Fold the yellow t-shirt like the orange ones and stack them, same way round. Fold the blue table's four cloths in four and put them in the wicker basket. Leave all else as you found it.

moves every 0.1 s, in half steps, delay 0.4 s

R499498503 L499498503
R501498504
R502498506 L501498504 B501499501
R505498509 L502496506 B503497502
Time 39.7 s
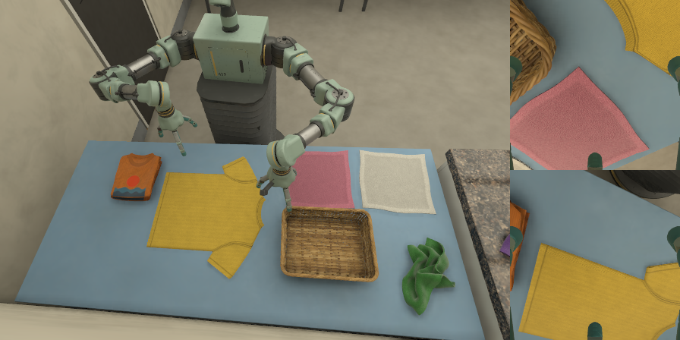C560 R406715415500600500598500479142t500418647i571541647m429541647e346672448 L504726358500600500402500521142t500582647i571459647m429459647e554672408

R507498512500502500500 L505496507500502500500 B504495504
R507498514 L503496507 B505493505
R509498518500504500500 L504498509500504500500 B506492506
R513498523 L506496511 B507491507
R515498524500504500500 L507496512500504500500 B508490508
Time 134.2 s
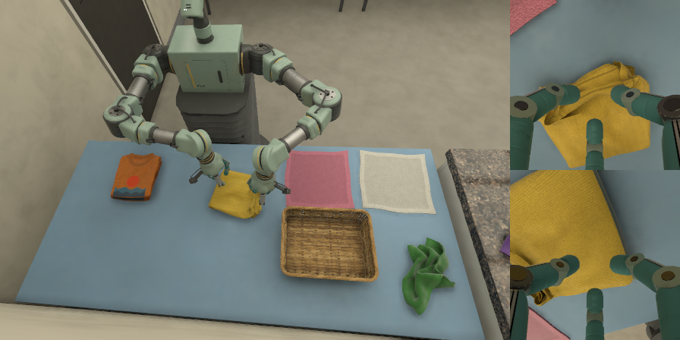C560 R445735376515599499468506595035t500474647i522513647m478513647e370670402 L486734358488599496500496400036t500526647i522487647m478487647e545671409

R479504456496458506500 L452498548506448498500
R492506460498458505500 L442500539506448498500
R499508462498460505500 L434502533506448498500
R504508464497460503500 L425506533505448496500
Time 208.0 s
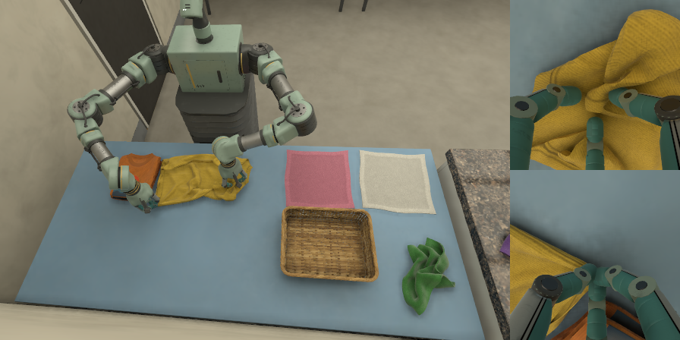C560 R375749356509600499401509491000t500495648i502504645m493507648e334674416 L456753383500600501442500419031t500524647i521488646m480488647e523673397

hold
Lt500495500i496502500m504502500
Lt500495500i495503500m505503500
Lt500495500i495503500
Lt500495500i495503500m505503500
Lt500495500i495503500m505503500
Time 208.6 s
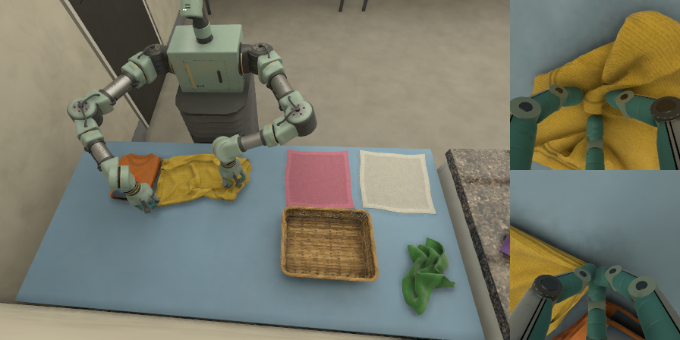C560 R375749356509600499401509491000t500495648i502504645m493507648e334674416 L456753383500600501442500419025t500520647i519489647m483490647e523673397

Lt500495500i495503500m505503500
Lt500494500i495503500m505503500
Lt500494500i495503500m505503500
Lt500494499i494503499m505503499
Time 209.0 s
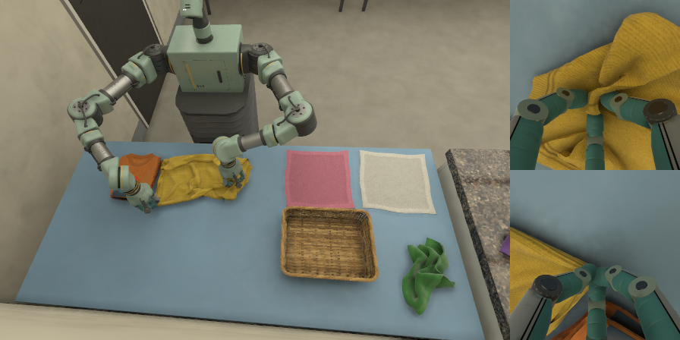C560 R375749356509600499401509491000t500495648i502504645m493507648e334674416 L456753383500600501442500419014t500515647i513492647m487493647e523673397

Lt500493499i494504499m506504499
Lt500497498i493504498m507504498
Lt500490495i488507493m511507493
Lt500477486i473516479m527516479
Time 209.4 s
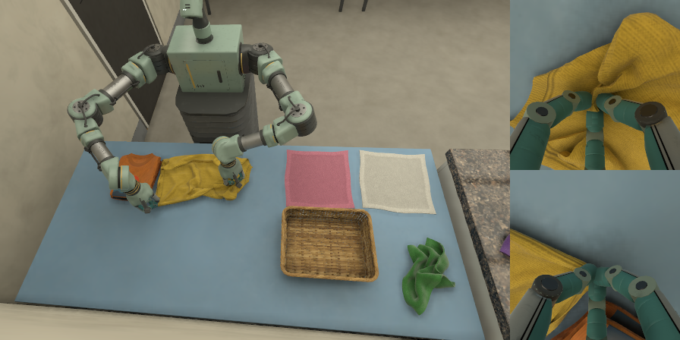C560 R375749356509600499401509491000t500495648i502504645m493507648e334674416 L456753383500600501442500419005t500510648i509495648m491495648e523673397

Lt500467477i462522464m537521464
Lt500465474i460523459m540523459
hold
hold
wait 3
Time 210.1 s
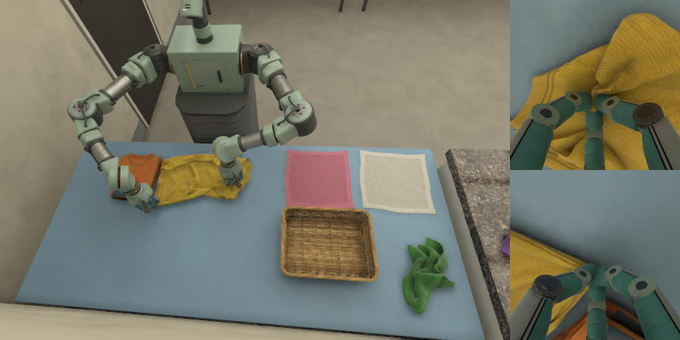C560 R375749356509600499401509491000t500495648i502504645m493507648e334674416 L456753383500600501442500419001t500508648i508495648m493495648e523673397

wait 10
L501496502
L501488502
L502476499
L502464495
L504456492
L503450486
L504448483
L504448477
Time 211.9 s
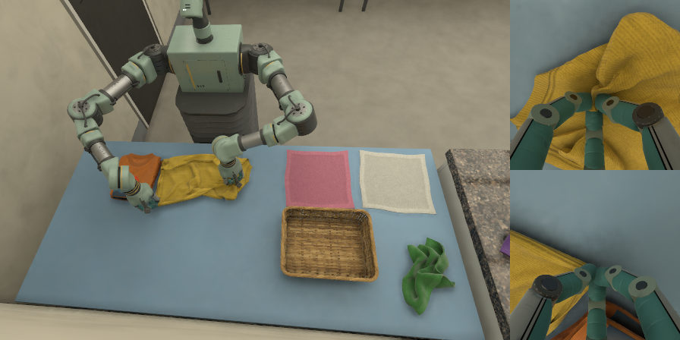C560 R375749356509600499401509491000t500495648i502504645m493507648e334674416 L457751383500600501442500419001t500508647i507495648m493495648e523673397

L505448473
L505454468
L504458464
L503466467
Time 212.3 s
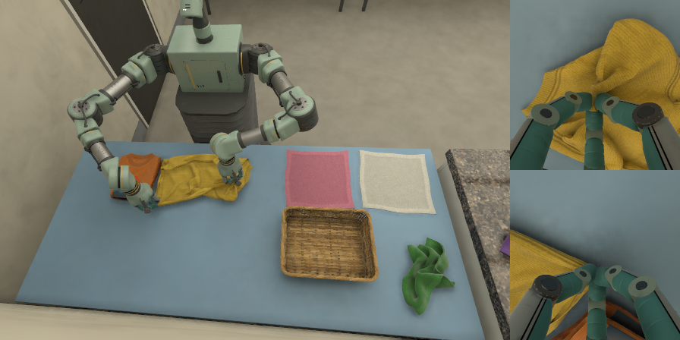C560 R375749356509600499401509491000t500495648i502504645m493507648e334674416 L457744380500600501442500419001t500508647i507495648m493495648e523668397

L502472471
L502480482
hold
hold
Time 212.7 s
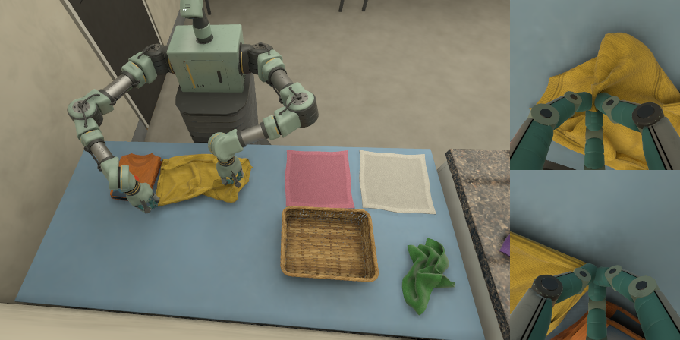C560 R375749356509600499401509491000t500495648i502504645m493507648e334674416 L458737375500600501442500419001t500508647i507495648m493495648e523664398

L501498502
hold
hold
hold
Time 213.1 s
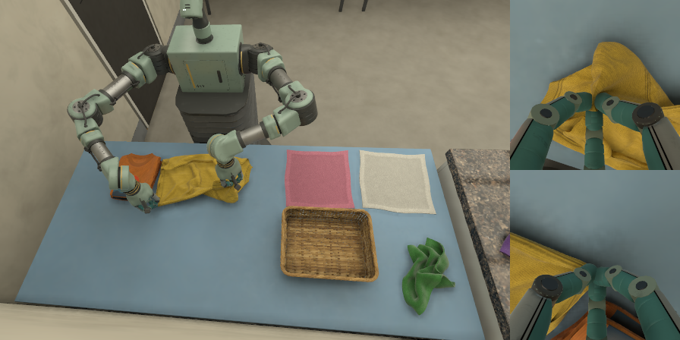C560 R375749356509600499401509491000t500495648i502504645m493507648e334674416 L458734372500600501442500419001t500508647i507495648m493495648e522662398

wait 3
L501494491497500499500
R501496504501500502500 L502488478496498500500
R501494504 L501482463494498500500
R501492504500500504500 L501478452492498501500
R501492504500500504500 L501478446492500501500
R503492503500500504500 L503478439489500500500
R503492501500500504500 L501482435489500500500
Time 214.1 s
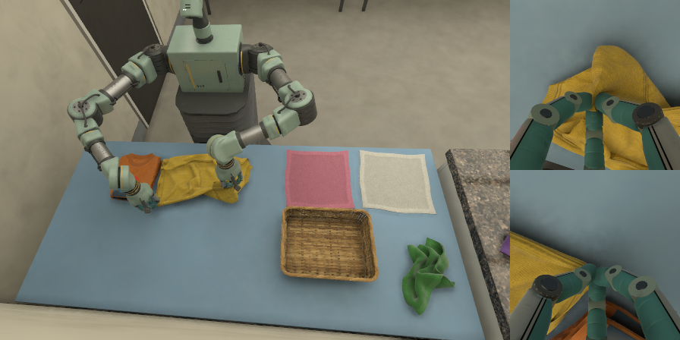C560 R375749357508600499401508491000t500495648i502504645m493507648e334674416 L458734370500600500442500419001t500508647i507495648m493495648e521662398

R503492501500500504500 L500486432487500500500
R501492502502500506500 L497494429487500500500
R501494502502500506500 L494502427487500500500
R503494501502500506500 L491514424487500500500
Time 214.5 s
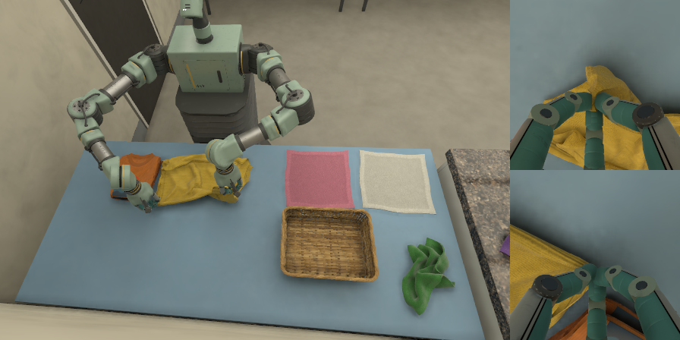C560 R375748357506600499401506491000t500495648i502504645m493507648e334673416 L458731361500600495442496418001t500508647i507495648m493495648e519660398

R504494499500500506500 L489524425485500501500
R505494496 L489532425485498501500
R505494496500500504500 L492536428484500502500
R505494492500502504500 L494536432484500502500
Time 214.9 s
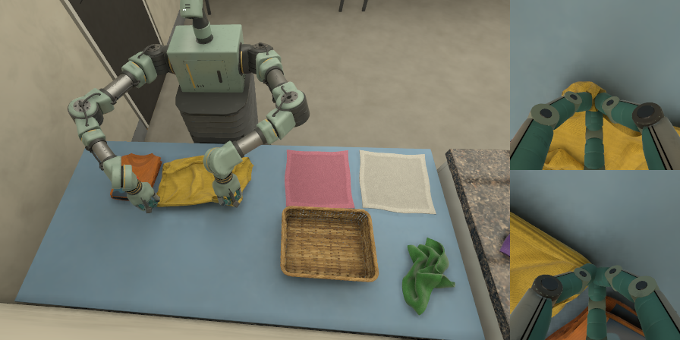C560 R375747357503600500400503491000t500495648i502504645m493507648e336672415 L457730349499599489442491419001t500508647i507495648m493495648e515660396

R508496488497502503500 L498534439485500501500
R512498481494504502500 L502534444485500501500
R514500474494506502500 L506532449485500501500
R516502468494506500500 L510530452484500502500
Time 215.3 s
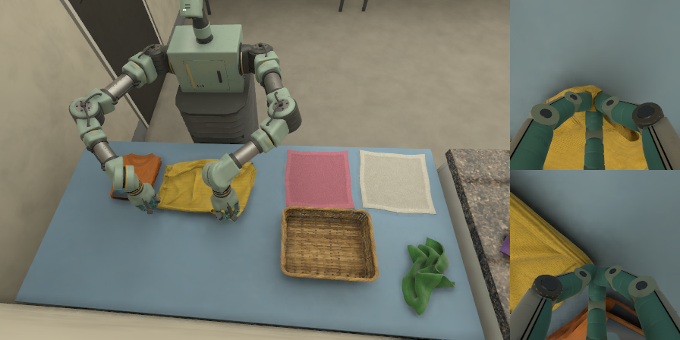C560 R376747356501600500400501491000t500495648i502504645m493507648e338671414 L455735336499598482443484420001t500508647i507495648m493495648e509665394

R517502466494506500500 L511524455484500502500
R518502468494504500500 L512520457485500501500
R515500471494504500500 L511514462487500500500
R514500474494504500500 L511510466487500500500
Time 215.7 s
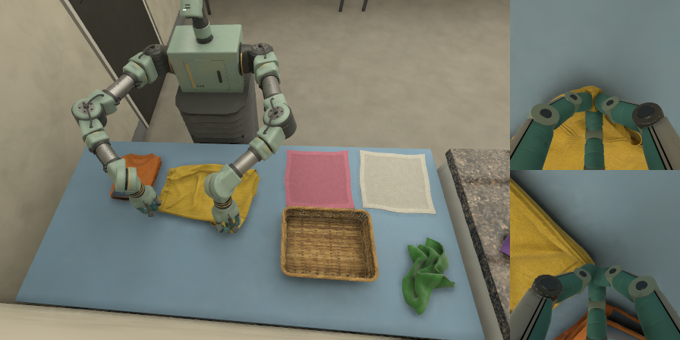C560 R377747352499600498400499494000t500495648i502504645m493507648e340672412 L455741327498597474443478421001t500508647i507495648m493495648e505671392

R512500476494506500500 L511508468487500500500
R513502478 L513504472488500502500
R514500480496504501500 L512504474490500502500
R513500482496504501500 L511502479492500501500
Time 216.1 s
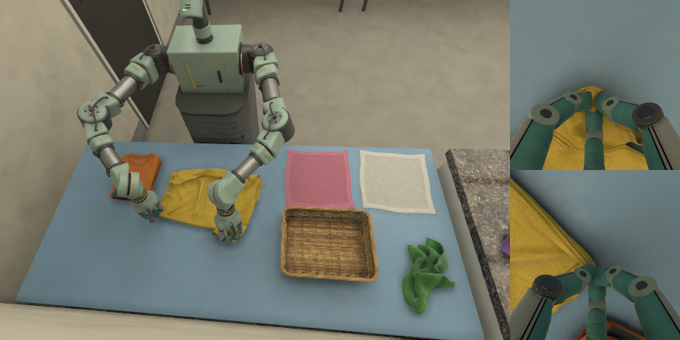C560 R380748346499600495400499496000t500495648i502504645m493507648e345673410 L457745319497594467443472423001t500508647i507495648m493495648e504675392

R511498485 L511500483494500500500
L507498491
R503498497 L503498497
hold
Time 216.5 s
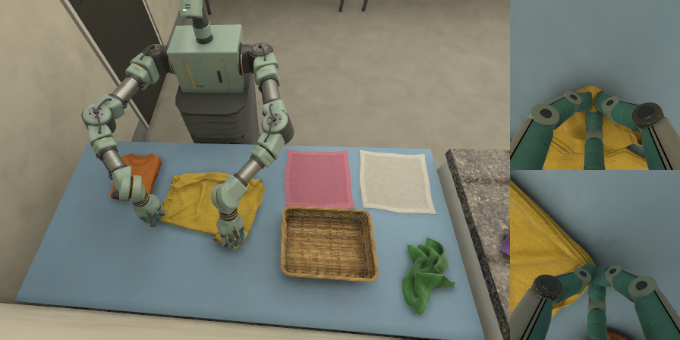C560 R381748343499600493400499499000t500495648i502504645m493507648e349674408 L458746315497593462443467425001t500508647i507495648m493495648e504678392

L501496502498500501500
hold
L501496504
hold
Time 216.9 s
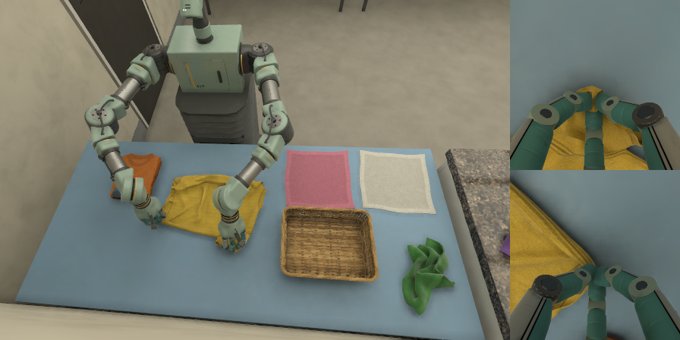C560 R383749340498600492400498500000t500495648i502504645m493507648e351675407 L459746312497592460443465425001t500508647i507495648m493495648e503679392

hold
hold
hold
R499498503 L500496504
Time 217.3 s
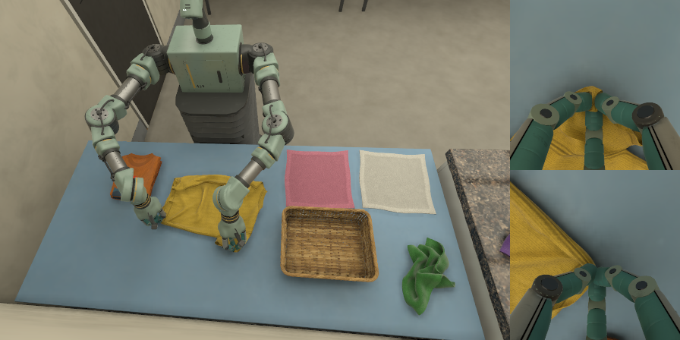C560 R383749340498600491400498500000t500495648i502504645m493507648e351675407 L459746312496591459443465426001t500508647i507495648m493495648e504679392

hold
hold
R500496504
R500496504
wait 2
R500492504500496500500 L503486507502500499500
R500488504500492500500 L502474512504500499500
R500482506500486500500 L503460518506500498500
R499480509500482500500 L503452525506500500500
R500476511501478502500 L505448530508500499500
R499476513501476502500 L505444537509500501500
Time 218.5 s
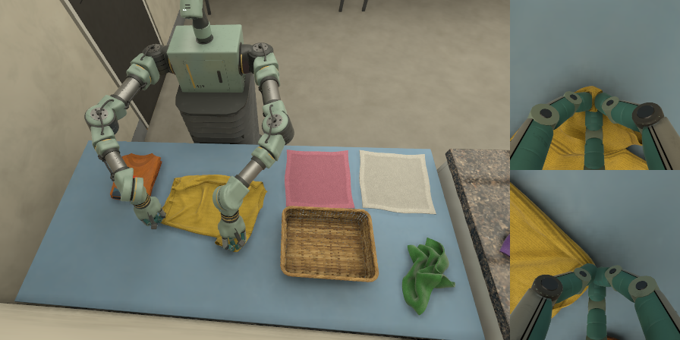C560 R383749340498600492400498500000t500495648i502504645m493507648e351675407 L459746312496591460443465426001t500508647i507495648m493495648e504679392

R500474517499474503500 L505442543510500498500
R499476520499472503500 L506440549511500500500
R500476523499470503500i468479465 L507442557513500500500
R502476527501468502500 L506446566513500500500
